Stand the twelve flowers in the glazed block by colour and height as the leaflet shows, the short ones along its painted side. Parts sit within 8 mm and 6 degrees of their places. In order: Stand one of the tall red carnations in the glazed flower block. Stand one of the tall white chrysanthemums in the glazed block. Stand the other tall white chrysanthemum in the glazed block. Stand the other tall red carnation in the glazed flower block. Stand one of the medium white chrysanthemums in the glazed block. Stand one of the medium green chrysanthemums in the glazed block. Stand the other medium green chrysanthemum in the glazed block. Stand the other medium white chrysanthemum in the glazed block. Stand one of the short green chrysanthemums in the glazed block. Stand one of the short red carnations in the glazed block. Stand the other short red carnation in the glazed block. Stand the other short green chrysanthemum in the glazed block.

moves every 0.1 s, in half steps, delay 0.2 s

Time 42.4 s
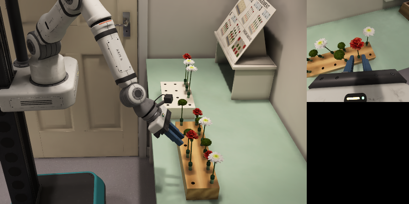C532 R530692496570570488482501402023e446581548

R500498500499500498500
hold
hold
R513510499
R527522495
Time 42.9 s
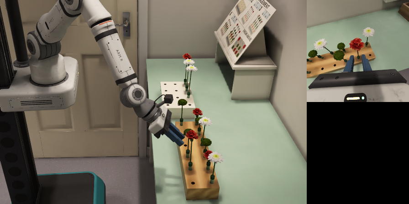C532 R530691496571570487482500402023e446581548

R537532492498502501500
R538536494
R530530496
R520520495
R510508497
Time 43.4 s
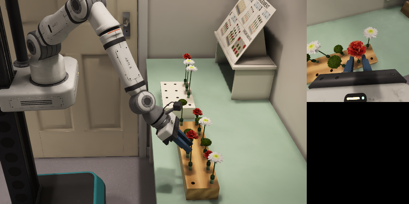C532 R538699495570570486481500402023e452588546

hold
hold
R498500501500500500476
hold
R500498500
hold
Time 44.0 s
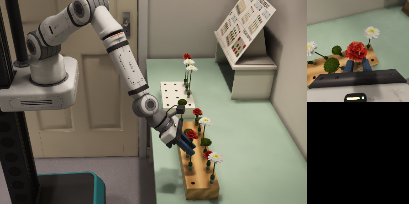C532 R540701494570570486481500402023e454590545

hold
hold
hold
hold
hold
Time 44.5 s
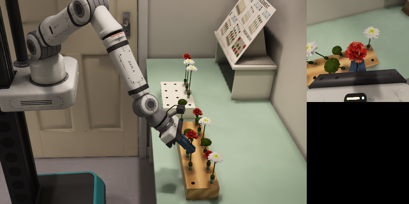C532 R540700494570570487481500402002e454590545

hold
R502486499499500503500
R505468497500500504500
R503448498
R501436502
R489428509499500503500
R473430521
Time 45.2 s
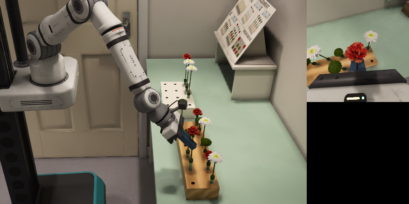C532 R540694494569571487481500402002e452587547

R451448543502498503500
R436468565502496503500
R446484585500496504500
R463496599500496504500
R479502605502494503500
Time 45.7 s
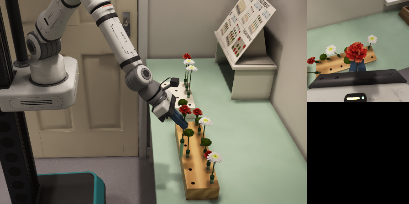C532 R531679503567573488482500402002e443572557

R487502608501494502500
R492502609501494502500
R498504610501494502500
R501504608501494502500
R501502608501494502500
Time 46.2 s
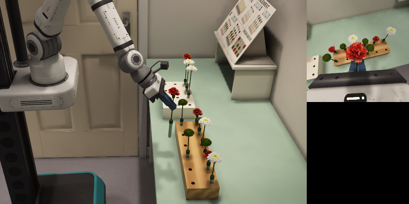C532 R525678531566574491487499401002e438563571

R506502608501492502500
R511504609501492502500
R519504607500492500500
R527502605501492497500
R535506602501492497500
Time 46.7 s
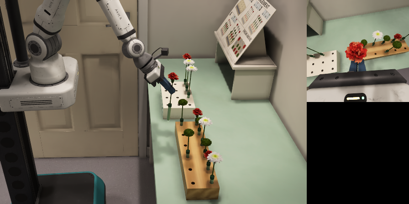C532 R526679561565576495492500400002e438559584

R540508599501492497500
R545510592501494497500
R545512585501494497500
R540514564501496497500
R533512543501498497500
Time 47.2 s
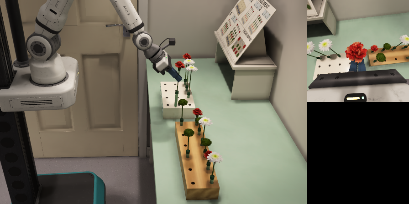C532 R536681588567574499499499400002e445561596

R522510526
R514506515
R507502508
hold
hold
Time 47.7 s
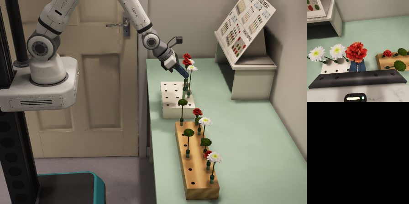C532 R544684599568573500501500400002e451565601

hold
hold
R513502499501500497500
R528502500
R532506500501500497500
R526510501501500497500
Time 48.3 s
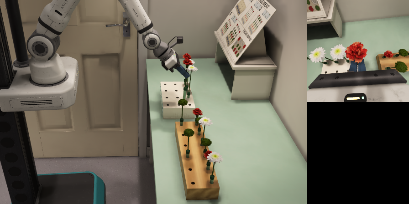C532 R545684599569573501501500400002e452565601

R513512499501500497500
R504514500
R500520500
R500528500
R500542500
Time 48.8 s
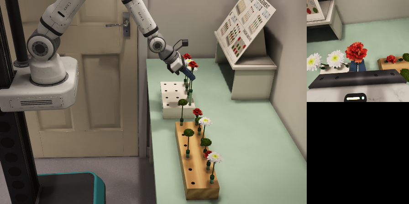C532 R551687599570572501501500400002e457569601

R500550500
R500546500
R501532502
R500516500
hold
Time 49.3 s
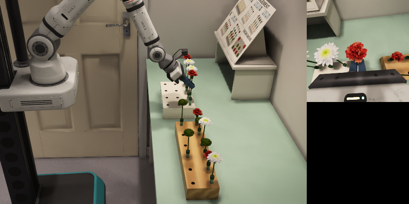C532 R551698599570572501501500400002e464575600

hold
R500502500499500503521
hold
hold
hold
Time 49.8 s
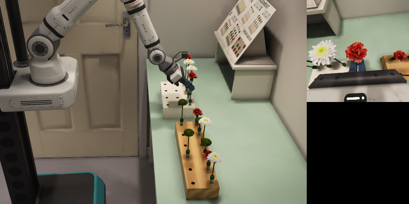C532 R551700599570572501501500400003e466576600

hold
hold
hold
hold
R490488499
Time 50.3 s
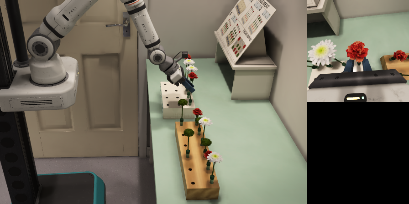C532 R551700599569572501501500400023e466577600

R476474498
R457460498
R445454489500502500500
R443460459500508500500
R451468429499514498500
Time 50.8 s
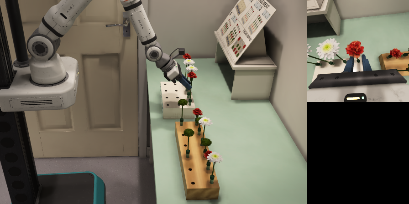C532 R546695599569572501501500400023e460572600

R473474407501520497500
R493476397502524499500
R506480392500524500500
R512484391499524498500
R515496391499524498500
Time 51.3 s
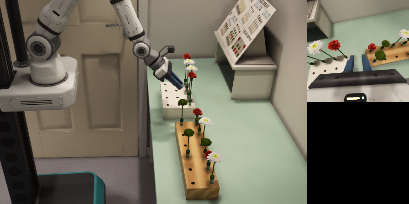C532 R536686580570571491487501401023e450564593

R516508393499524498500
R514528399499524498500
R515546407497522499500
R519556419497520499500
R522558431499516498500
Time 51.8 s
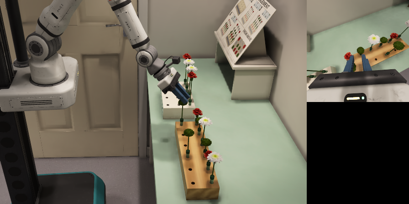C532 R540687551567570476465501406023e453568582

R522548447499510498500
R521534464499506498500
R517522481499504498500
R512514488
R506506494500502500500
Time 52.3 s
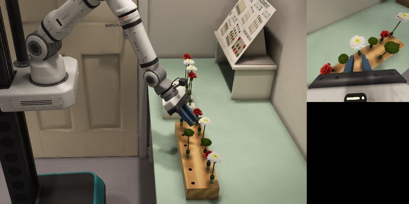C532 R546700534564569467454501411023e463581573

hold
R501498502
hold
hold
hold
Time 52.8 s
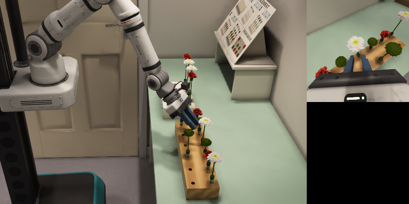C532 R547702532564569466453501412023e465583572

R510512494
R523524488498500501500
R530534484
R532536483
R526528485
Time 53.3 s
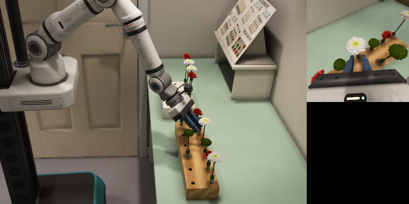C532 R551706531563569466453500412023e467586571

R517518490
R509508495
hold
hold
hold
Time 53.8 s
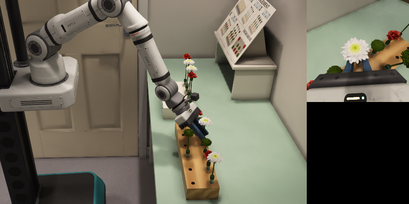C532 R556712528563569466453500412023e472593569

R500498500500500500477
hold
R500500500
hold
hold
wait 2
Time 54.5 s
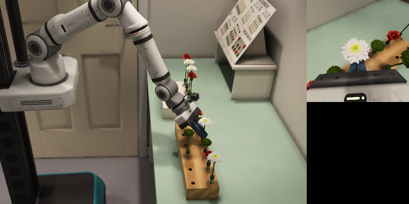C532 R556712528563569466453500412003e472593569

hold
R498482501499500498500
R497462502498500497500
R497444502
R499434503
R499420505502500499500
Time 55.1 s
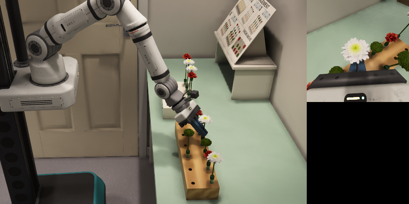C532 R555708528564568465453499412002e470590569

R494408513501496497500
R488402528498494497500
R485406546497492495500
R484428572497488495500
R485452593497486495500
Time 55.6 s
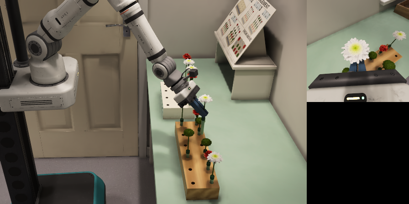C532 R554685531566567466455500411002e459576575

R486476606498486497500
R486494610500484496500
R483504612501484497500
R477510611500484500500
R472512610500484500500
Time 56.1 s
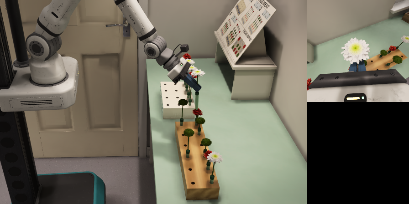C532 R550674556573563473466500406002e450565588

R468514607500484500500
R465516606500484500500
R465518606501484502500
R468520607501484502500
R471522608501484502500
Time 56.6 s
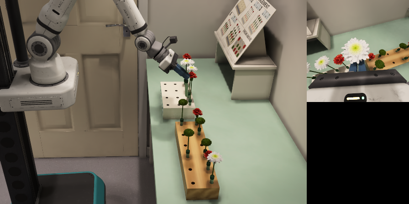C532 R542677586576562484480499402002e447562599

R476526609501482502500
R483528610501482502500
R490530608501484502500
R495530610501484502500
R502532606501484502500
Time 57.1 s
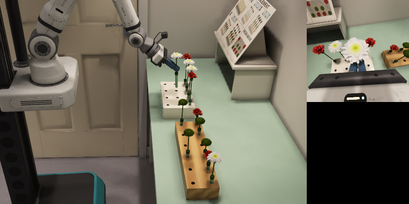C532 R535684616577564496495499400002e449563611

R509532597501486502500
R510530576500488500500
R508526553502492499500
R506520534502496499500
R502514520500496500500
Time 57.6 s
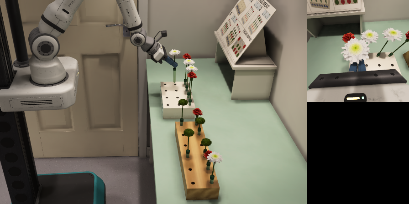C532 R536693642576565506508499400002e455570625

R501506509
hold
hold
hold
hold
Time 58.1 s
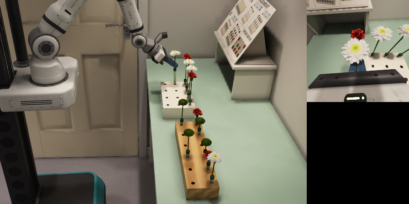C532 R536696647576564508511500401002e457573628

R502508499
R502516499
R502522499
R502524499501500502500
R502540499500500504500
R503554501500500507500
R503552501498500508500
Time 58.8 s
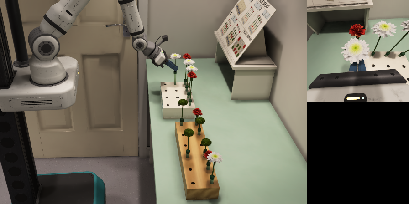C532 R537700647576565509511500401002e460576629

R503536501
R500516500499500503500
R500504500
hold
hold
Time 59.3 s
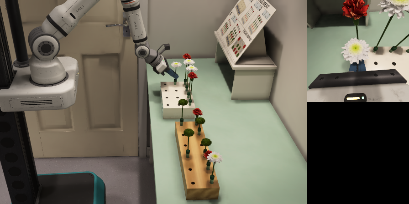C532 R538711647573568508511500401002e466583631

R500500500500500500521
hold
hold
hold
hold
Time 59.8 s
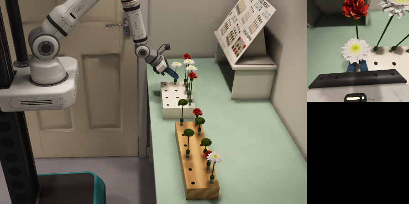C532 R538711647573568508511500401015e466583631

hold
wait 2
R487488498
R475476496
R459464494
R447460485
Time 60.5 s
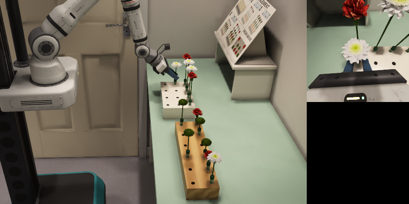C532 R537710647573568508511500401023e466582631

R443468459501502502500
R447482429501504502500
R464492407500506500500
R479496398500506500500
R491498394498508501500
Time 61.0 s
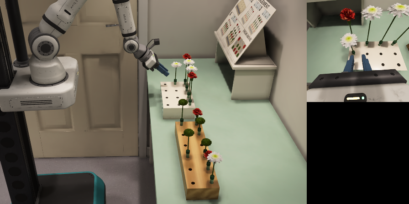C532 R524702638572569507510500400023e457572625

R495498394498508501500
R500498393500508500500
R500498393501508502500
R502498394499508503500
R504498393498508501500
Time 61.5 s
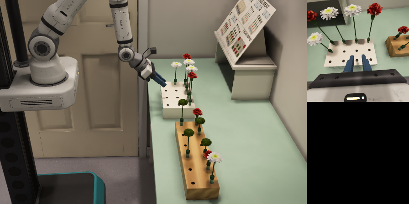C532 R521701610572569503503500400023e458570607

R507500394500508500500
R508502395500508500500
R513502400498508501500
R518502408498508501500
R521502429
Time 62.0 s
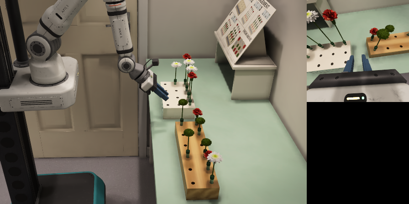C532 R522701581572570498496501400023e457570588

R521502453
R518502471500502500500
R513502483
hold
R502500499
